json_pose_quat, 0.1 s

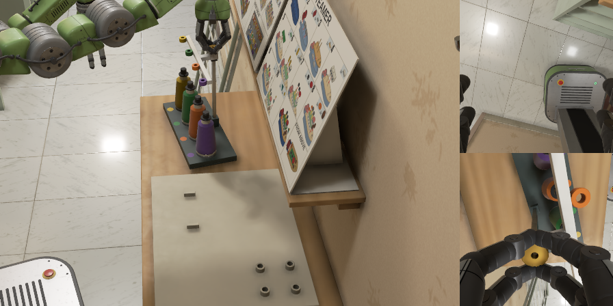R 693 -64 286, 1 0 -100, -94 33 0, 0, tips 19 -5 145, 18 4 144, -18 3 144, -18 -5 144. L 427 310 127, 0 0 -100, 0 -100 0, 126, tips 18 74 147, 18 -74 147, -18 -74 147, -18 74 147. Base. Camera 123 -1537 1144, 31 73 -61, 92 -38 1
{"right": {"position": [0.693, -0.064, 0.286], "rotation": [0.003, -0.577, 0.817, 0.000], "gripper": 0.000, "thumb": [0.019, -0.005, 0.145], "index": [0.018, 0.004, 0.144], "middle": [-0.018, 0.003, 0.144], "ring": [-0.018, -0.005, 0.144]}, "left": {"position": [0.427, 0.310, 0.127], "rotation": [0.000, 1.000, 0.000, -0.001], "gripper": 0.126, "thumb": [0.018, 0.074, 0.147], "index": [0.018, -0.074, 0.147], "middle": [-0.018, -0.074, 0.147], "ring": [-0.018, 0.074, 0.147]}, "base": [0.000, 0.000, 0.000]}

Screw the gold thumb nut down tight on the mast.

{"right": {"position": [0.692, -0.064, 0.286], "rotation": [0.002, -0.363, 0.932, -0.001], "thumb": [0.018, -0.005, 0.145], "index": [0.018, 0.005, 0.145], "middle": [-0.018, 0.004, 0.144], "ring": [-0.018, -0.005, 0.145]}}
